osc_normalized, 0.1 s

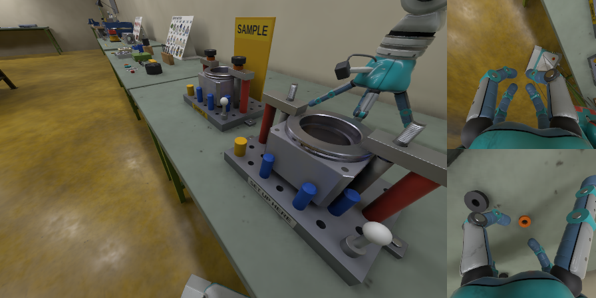R 536 -167 857, 0 0 -100, 93 -37 0, 42, tips 0 -31 115, 97 0 108, 0 24 111, -93 0 111. L 313 444 1110, 1 0 -100, 88 -47 0, 24, tips 0 19 123, 19 0 123, 0 -19 123, -19 0 124. Base. Camera 157 26 1033, 71 23 -66, 31 -95 0

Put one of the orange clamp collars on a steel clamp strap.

[0.004, 0.004, -0.024, 0.000, 0.000, 0.000, 0.37, 0.000, 0.000, 0.000, 0.000, 0.000, 0.000, 0.000, 0.000, 0.000, 0.000, 0.000, 0.000, 0.000, 0.000, 0.000, 0.000, 0.000, 0.000, 0.61, 0.000, 0.000, 0.000, 0.000, 0.000, 0.000, 0.000, 0.000, 0.000, 0.000, 0.000, 0.000, 0.000, 0.000, 0.000]
